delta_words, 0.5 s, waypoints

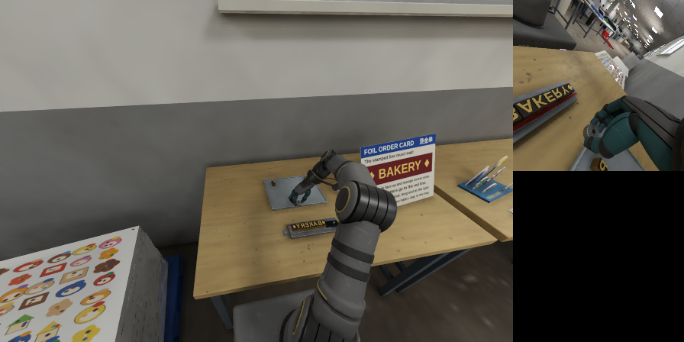R 178 556 478, -1 100 1, -96 0 -27, 17, tips 13 24 104, 19 54 105, 4 53 105. Base. Camera 626, 0 63 78, 100 0 0

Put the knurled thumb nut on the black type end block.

R right 114 down 3 near 62 ccw 23 close 15t502523492i498488496m500488495 B500500500
